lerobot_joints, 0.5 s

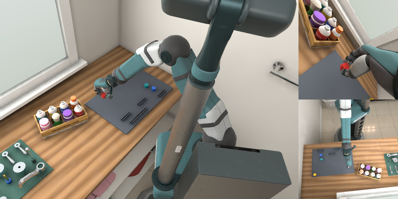R joints -54 41 104 -3 -15, 410 488 98, 15 -6 -99, 41 91 0, 20, tips 15 29 124, 24 64 126, 6 64 125. Torso joints 656. Base. Camera -402 282 1013, 67 -3 -75, 8 -99 11
{"j1.pos": -53.8, "j2.pos": 40.6, "j3.pos": 104.1, "j4.pos": -2.8, "j5.pos": -15.2, "grip.pos": 21, "thumb_x.pos": 14.9, "thumb_y.pos": 28.8, "thumb_z.pos": 124.3, "index_x.pos": 24.4, "index_y.pos": 63.6, "index_z.pos": 125.9, "middle_x.pos": 6.4, "middle_y.pos": 63.8, "middle_z.pos": 125.0, "t1.pos": 656.0, "forward.pos": 0.0, "left.pos": 0.0, "turn_left.pos": 0.0}

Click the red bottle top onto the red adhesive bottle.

{"j1.pos": -65.2, "j2.pos": 39.0, "j3.pos": 96.0, "j4.pos": 7.2, "j5.pos": -14.9, "grip.pos": 5, "thumb_x.pos": 16.5, "thumb_y.pos": 39.3, "thumb_z.pos": 121.8, "index_x.pos": 23.4, "index_y.pos": 57.6, "index_z.pos": 123.7, "middle_x.pos": 6.4, "middle_y.pos": 59.6, "middle_z.pos": 123.0, "t1.pos": 655.9, "forward.pos": 0.1, "left.pos": 0.0, "turn_left.pos": 0.0}
